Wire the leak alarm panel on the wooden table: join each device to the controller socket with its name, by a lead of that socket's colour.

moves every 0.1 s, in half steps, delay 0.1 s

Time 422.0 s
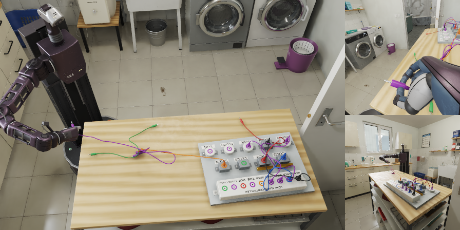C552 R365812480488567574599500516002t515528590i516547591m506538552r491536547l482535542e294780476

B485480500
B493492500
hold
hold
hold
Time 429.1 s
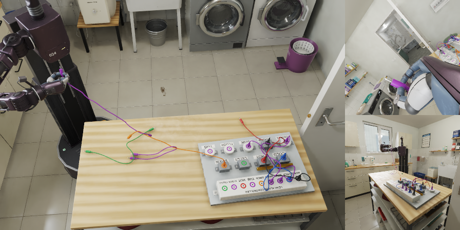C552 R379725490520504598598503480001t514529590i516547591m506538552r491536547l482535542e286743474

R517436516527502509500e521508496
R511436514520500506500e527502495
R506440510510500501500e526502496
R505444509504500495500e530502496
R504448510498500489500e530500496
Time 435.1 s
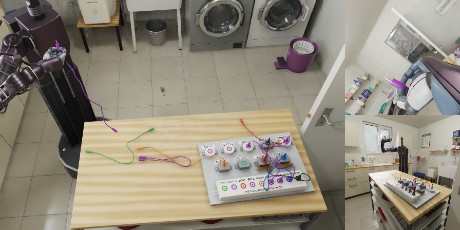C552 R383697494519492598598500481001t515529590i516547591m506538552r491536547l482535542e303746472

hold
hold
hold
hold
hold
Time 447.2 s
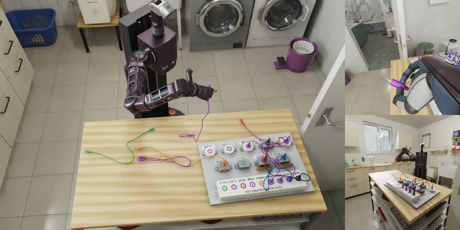C552 R535781509524572565593503462001t515528590i517547591m506538552r491536547l482535542e446786495

R527514467459498506500t502514493i502488493e517462504
R528516469461498505500t502515492i503487492e519470505
R528514469461498505500t502516491i504485490e524476504
R526516470459496506500e522478505
R526516470459496506500e520474506
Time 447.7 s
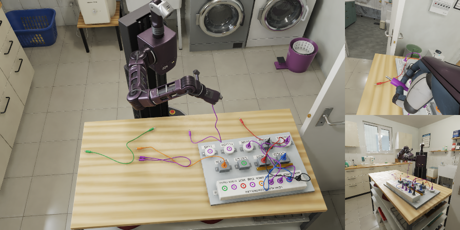C552 R541785500519591538593496464001t517529590i515547592m506538552r491536547l482535542e451777496

R526516470461496505500t501516491e520478506
R526516470461496505500e522484505
R526516470461494505500
R526518470459494506500
R524520471459494506500
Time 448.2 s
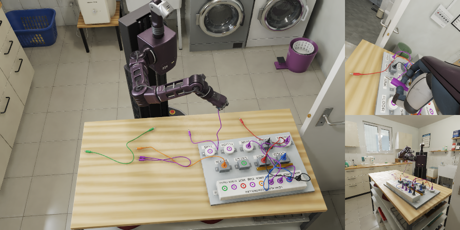C552 R547790490513599506595490471001t516529590i515547592m506538552r491536547l482535542e456773498

R524518471460496503500
R524518471460494503500t501514492i503486491
R524518471460494503500t501513493i503488492
R524518471460494503500t500508496i502492495l500501500
R524518471460494503500t499507497i501493496
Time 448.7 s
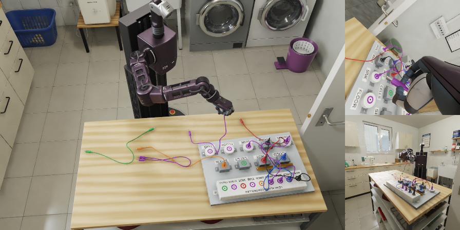C552 R553795481509596473597485480001t516529590i515547592m506538552r491536547l482535542e462773499

R523518472460494503500
R523520472462494502500
R523520472461496501500
R523520472459496502500
R522522475459496502500
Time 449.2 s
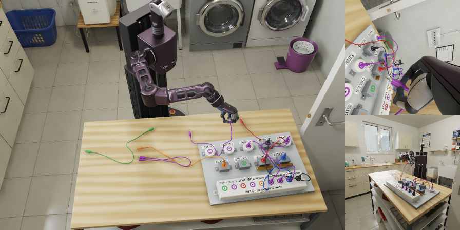C552 R559799472509582443598483490001t515528590i515547592m506538552r491536547l481536542e466775499

R518528480459496502500
R512534485459496502500
R507540493459496502500
R503542498461496501500
R502546503462496502500
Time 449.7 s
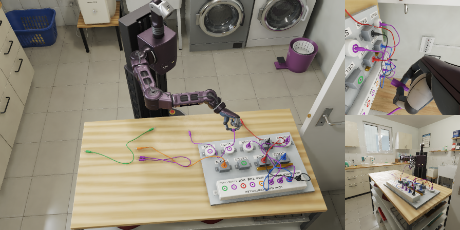C552 R563807466510558419599483500001t515528590i515547592m506538552r491536547l481536542e468781499

R500550504462496502500
R500552504466498502500
R500552504472498501500
R500552504479498501500
R500554504487498501500
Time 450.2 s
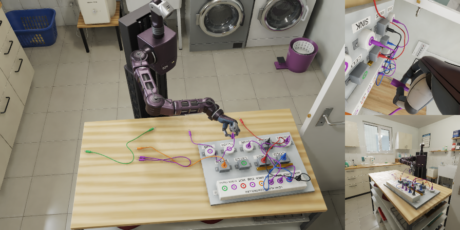C552 R563819466511534406599485507001t515528590i515547592m506538552r491536547l481536542e469792499

R499548503e505526504
R499542503497500499500
R499528503
R499520503
R501508502
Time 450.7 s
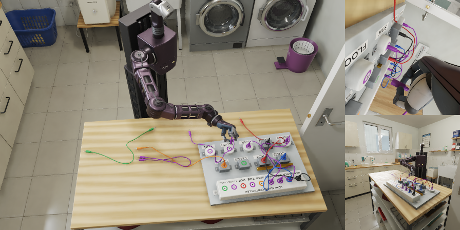C552 R563829466512529405599486508001t515528590i515547592m506538552r491536547l481536542e470800500

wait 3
R499498503
hold
R498496501
hold
R498498501
hold
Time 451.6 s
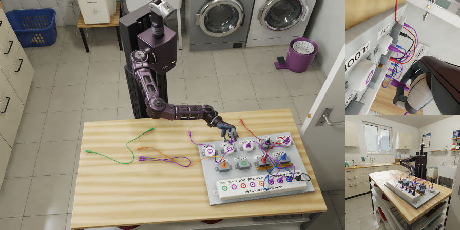C552 R563830466512529405599486508001t515528590i515547592m506538552r491536547l481536542e470800500

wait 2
R498504501501500506500
R497512499503500512500
R498518497503500517500
R497522495503500517500
R499518498503500512500
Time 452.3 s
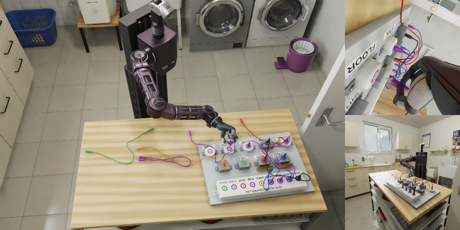C552 R562832465510532406599492508001t515528590i515547592m506538552r491536547l481536542e470799500

R498512501
R500504504
hold
hold
R501498502
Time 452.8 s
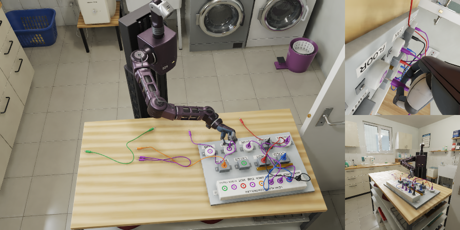C552 R562835465508533406600498507001t515528590i515547592m506538552r491536547l481536542e471800500

Rt499507496
hold
R499500503
R501502502501500502500
R501504502
R501504502
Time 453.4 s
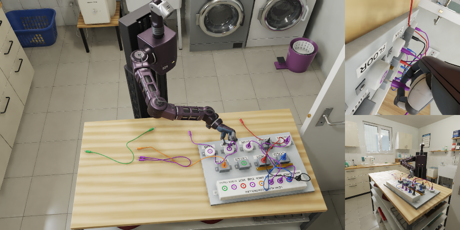C552 R562836464508534406600498507001t513528590i515547592m506538552r491536547l481536542e471800501

R499506503
R499506503
R499506503
Rt502508496i502491495
Rt502510495i502490494
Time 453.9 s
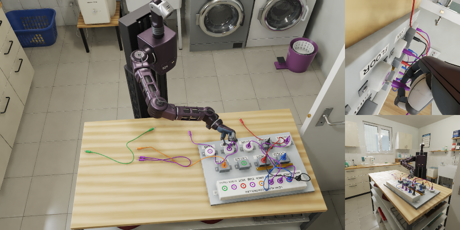C552 R562837465508534406600498508001t513528590i515547592m506538552r491536547l481536542e472800501

Rt503512494i502489493
Rt503513493i501487492
Rt504515492i501486491
Rt505516491i501485490
hold
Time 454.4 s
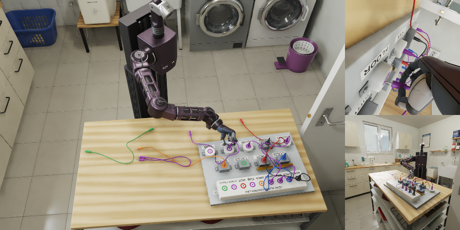C552 R562837464508534406600498508001t512529590i517547591m506538552r491536547l481536542e472800501

hold
hold
hold
hold
hold
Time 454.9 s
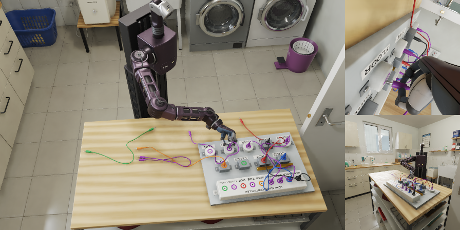C552 R562837464508534406600498507001t512529590i516547591m506538552r491536547l481536542e472800501

hold
R501500502
R501496502
R499494503
R499492503t505515492i502487492
Rt504510496i501492496
Rt504507497i501493497
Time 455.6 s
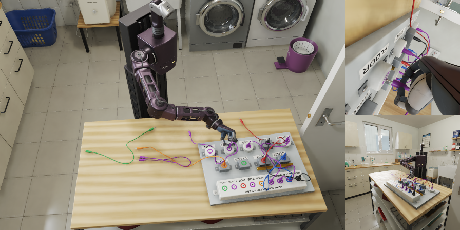C552 R562836464508534406600498508001t514529590i516547591m506538552r491536547l481536542e471800501

hold
Rt502508496
hold
hold
R501496502499500503500
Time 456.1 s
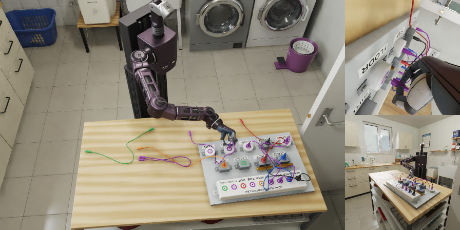C552 R562836464508534406600498507001t516528590i516547592m506538552r491536547l481536542e471800501

R503494501
R503494498500500504500
R503496498500500504500
hold
Rt500507497i501492495
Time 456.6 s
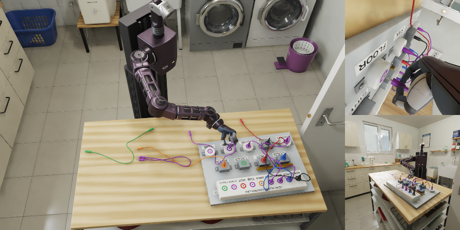C552 R562835463506534406600502507001t516528590i516547592m506538552r491536547l481536542e472799501

hold
hold
hold
R499498506
hold
R499496506
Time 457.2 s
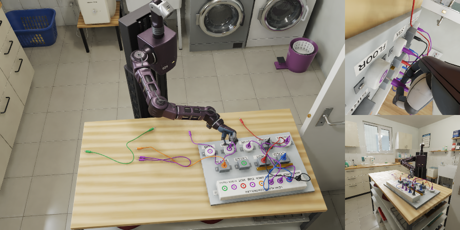C552 R562835464507534406600502508001t516528590i515547592m506538552r491536547l481536542e472799501

hold
R499498503
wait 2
R499502503498500501500
R499504503499500503500
R499506503
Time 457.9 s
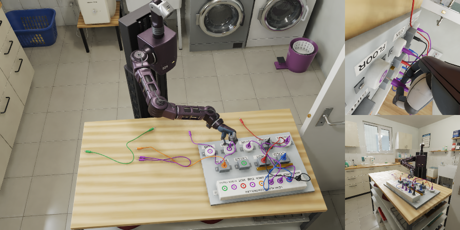C552 R562835464506534406600502508001t516528590i515547592m506538552r491536547l481536542e472799501

R499506503
R500508504
R500506504e503498501
R500504504
hold
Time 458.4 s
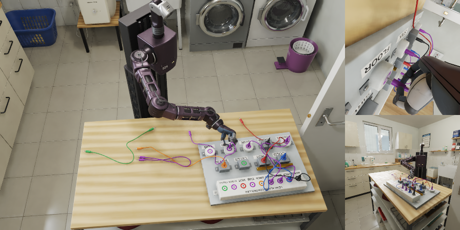C552 R562837464506534406600503507001t515528590i515547592m506538552r491536547l481536542e473799501

Rt500508497i502492495
Rt500510496i502490494
Rt501512495i502489493
Rt502513494i502487491
Rt502514493i502485490
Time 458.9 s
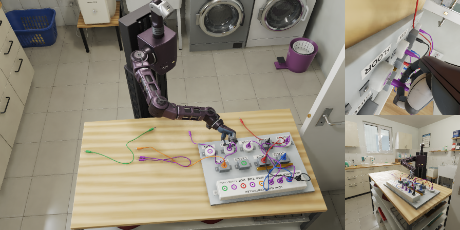C552 R562837464506534406600503508001t514529590i517547592m506538552r491536547l481536542e473799501

Rt502516492i503484489
hold
hold
R499502503
R498504501
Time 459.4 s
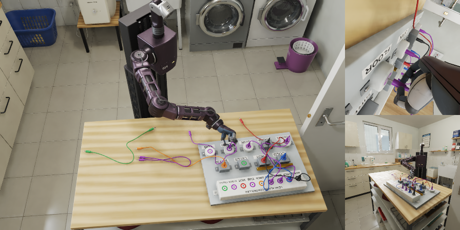C552 R562838464506534406600503508001t514529590i516547592m506538552r491536547l481536542e473799501

R499508503
R499510503
R499512503
R498510501
hold
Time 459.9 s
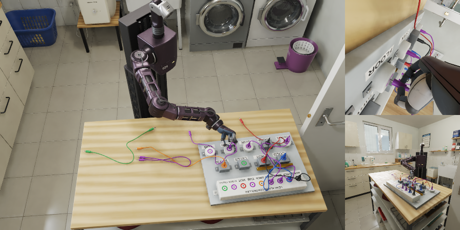C552 R562839464506534406600502508001t514529590i516547592m506538552r491536547l481536542e473800501

hold
hold
R498502501t504513493i503485490
R498500501t502506497i501493496
Rt500499500i500501500
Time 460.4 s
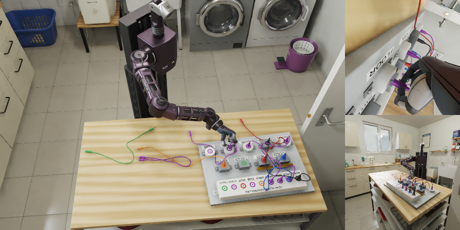C552 R562839464506534406600502508001t514529590i515547592m506538552r491536547l481536542e473800501

R501498502t499498500i500503500
R499492503t499496500i500504500
R499484503t500495500i500506499m500499503r500500501l501498502
R500478504t501496500m500499505r500498505l501497503
R500478504t501499500i499502500r500499504l500499503
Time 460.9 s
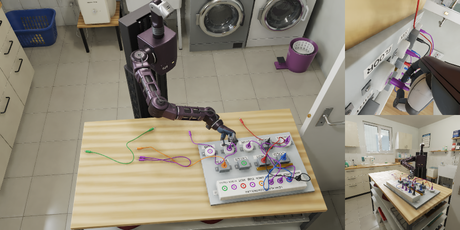C552 R562837464506535406600503508008t513524590i515553592m506537554r491536547l482534543e472799501

R500486504m500500505r500499506l500499505
R499492503m499500505
Rr500499504
Rm500500503r500500502
Rl501500501
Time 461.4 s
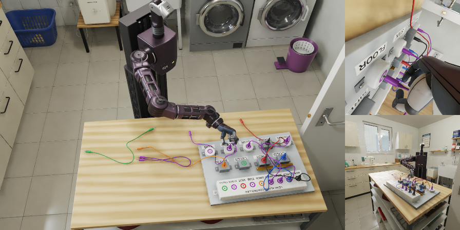C552 R562835465506534406600503508008t514524590i515554592m505537562r491534555l482533549e472798501

R501498502t501504501i501495500m500500501
R504500500
R504500500i501495500
Rt500502500i500495500
R501498502i500495500
Rt500497499i501495499
